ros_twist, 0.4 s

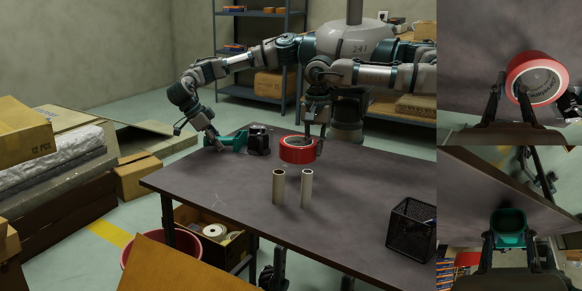R 467 -261 779, -34 46 -82, -82 -58 1, 36. L 479 76 848, 0 1 -100, 20 -98 -1, 15. Base. Camera 1383 456 1273, -72 -57 -39, -61 79 -3

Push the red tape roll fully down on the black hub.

right_twist: {linear: {x: 0.000, y: 0.000, z: 0.000}, angular: {x: 0.00, y: 0.00, z: 0.00}}
right_gripper: {position: 0.027}
left_twist: {linear: {x: -0.062, y: -0.150, z: 0.069}, angular: {x: 0.00, y: 0.00, z: 0.00}}
left_gripper: {position: 0.000}
cmd_vel: {linear: {x: 0.000, y: 0.000}, angular: {z: 0.000}}
